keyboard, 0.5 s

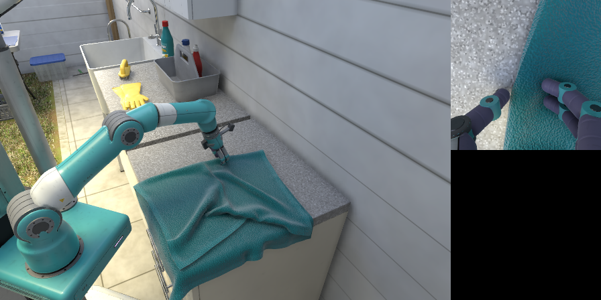R -20 685 901, 22 96 18, 59 2 -81, 31, tips 0 -23 123, 10 22 123, -10 24 123. Camera 1578, 0 58 81, 100 0 0

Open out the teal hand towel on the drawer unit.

> a17 r1 w39 i3 q2 l2 x3 thumb 0 1 -1 middle 0 -3 0
